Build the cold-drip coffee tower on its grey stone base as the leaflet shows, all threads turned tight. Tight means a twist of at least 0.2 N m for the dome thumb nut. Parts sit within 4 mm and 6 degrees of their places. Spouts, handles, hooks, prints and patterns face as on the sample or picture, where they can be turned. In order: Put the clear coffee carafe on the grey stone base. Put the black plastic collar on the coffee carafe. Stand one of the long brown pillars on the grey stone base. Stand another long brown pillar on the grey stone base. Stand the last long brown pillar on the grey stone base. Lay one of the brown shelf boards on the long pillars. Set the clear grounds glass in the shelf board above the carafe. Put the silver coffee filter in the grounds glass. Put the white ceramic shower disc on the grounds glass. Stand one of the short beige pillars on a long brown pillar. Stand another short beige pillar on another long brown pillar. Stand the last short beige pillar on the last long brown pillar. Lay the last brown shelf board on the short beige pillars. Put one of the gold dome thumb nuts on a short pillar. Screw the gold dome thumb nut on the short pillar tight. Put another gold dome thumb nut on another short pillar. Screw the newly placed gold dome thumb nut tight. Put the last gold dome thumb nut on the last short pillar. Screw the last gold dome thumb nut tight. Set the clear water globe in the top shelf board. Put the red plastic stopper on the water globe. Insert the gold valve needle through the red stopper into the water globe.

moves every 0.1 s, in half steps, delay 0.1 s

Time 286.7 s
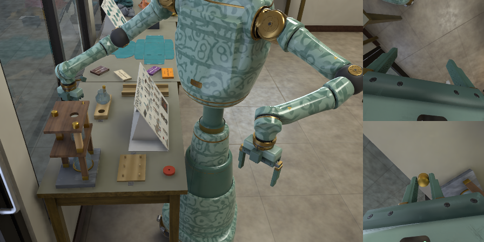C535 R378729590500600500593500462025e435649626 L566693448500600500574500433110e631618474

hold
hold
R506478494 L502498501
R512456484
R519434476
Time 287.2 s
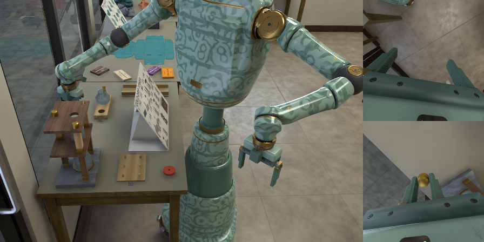C535 R379726589500600500593500462025e435648629 L566693448500600499574500433110e631618474

R524416468
R526404465
R527402463498498499500
R526410465498488499500
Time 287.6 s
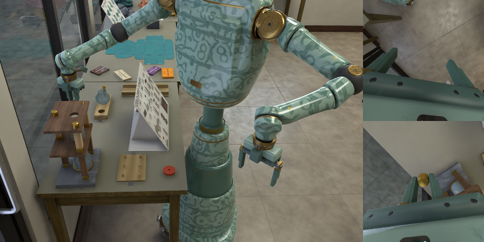C535 R384708582499600500593500462025e433643635 L566693448500600499574500433110e631618474

R523418467501476498500
R520430470501458498500
R519438472500444500500
R519446472500438500500
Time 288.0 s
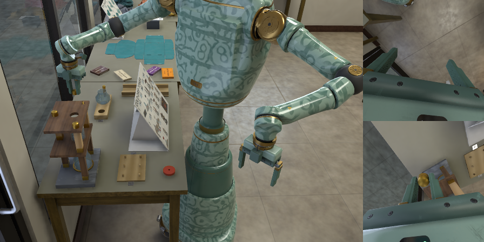C535 R389692575500600500599500485025e430638635 L566693448500600499574500432110e631618474

R519452472500436500500
R520456470500438500500
R523462467500438500500
R525466466500438500500e496502472
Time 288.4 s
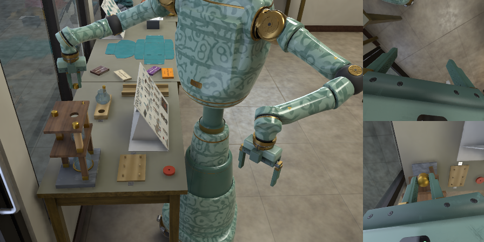C535 R393682570500600500596501527025e428636632 L566693448500600499574500432110e631618474

R526470465500438500500
R528478461500438500500
R530486458500438500500
R531496453500438500500
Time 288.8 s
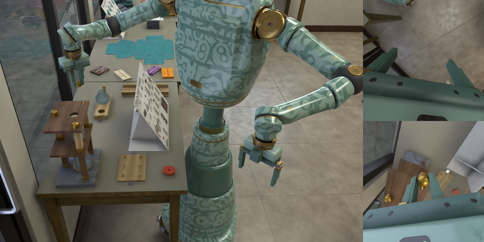C535 R398676562500600500573500568025e427636626 L566693448500600499574500433110e631617474

R532504452500438500500
R533514454499440502500e513528459
R529522459497444501500e520534463
R520530475500458500500
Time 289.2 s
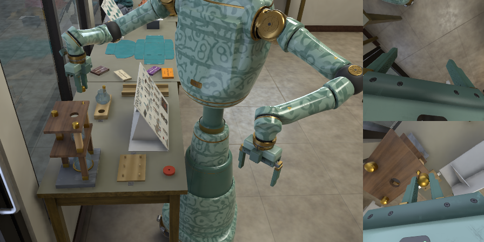C535 R406678550500600500529500596025e430642616 L566693448500600499574500432110e631617474

R509532489500474500500
R502520497
hold
R502500501500500500500
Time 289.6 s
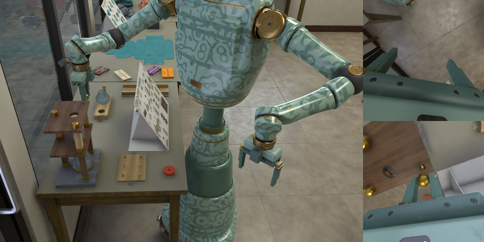C535 R408683547500600499513501599025e432645614 L566693448500600499574500432110e631617474

hold
hold
R496500502
R492502502
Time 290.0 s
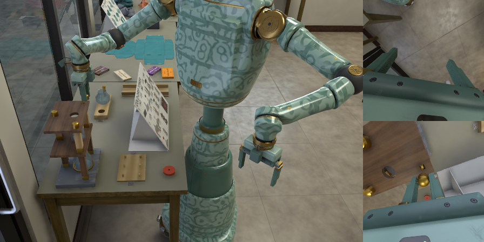C535 R408684547500600500513500599025e432645614 L566693448500600499574500433110e631617474

R490504501
R490504501
R492506502
R492506502502500501500
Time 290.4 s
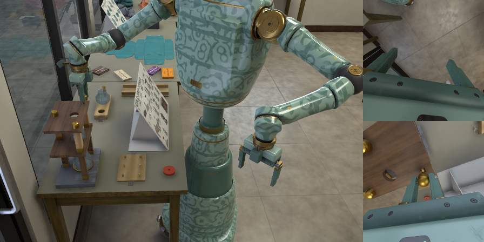C535 R406685548500600500513500599025e432645613 L566693448500600499574500432110e631617474

R492504502
R493506500
R496508502
R499508502
